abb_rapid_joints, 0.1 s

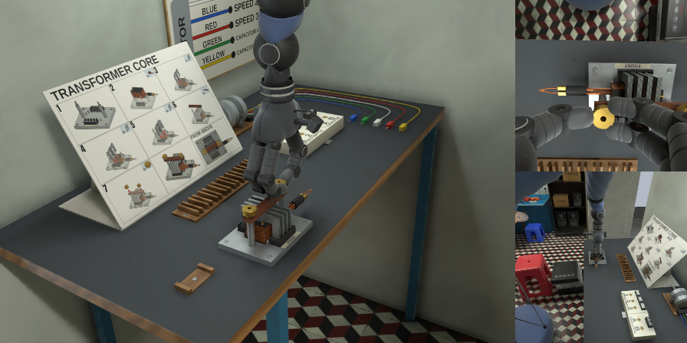R joints -10 121 -9 133 -55 9 106, 464 -534 902, 0 0 -100, 86 50 0, 13, tips 0 -19 159, 15 16 160, -15 16 160. Torso joints 621. Camera 833 262 1390, -34 -82 -46, -92 40 -5
MoveAbsJ [-10.1,120.9,-9.0,133.4,-54.7,8.7,106.3], vmax, fine, tool0;
g_MoveTo 13.3;
Set_thumb [0.0,-19.3,158.6];
Set_index [15.2,16.4,159.8];
Set_middle [-15.2,16.5,160.3];
Set_torso [620.6];

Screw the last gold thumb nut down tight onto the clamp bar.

MoveAbsJ [-9.9,120.0,-8.2,133.4,-56.1,8.7,131.1], vmax, fine, tool0;
g_MoveTo 0.1;
Set_thumb [0.0,-14.1,155.6];
Set_index [15.2,12.4,157.8];
Set_middle [-15.2,11.7,157.8];
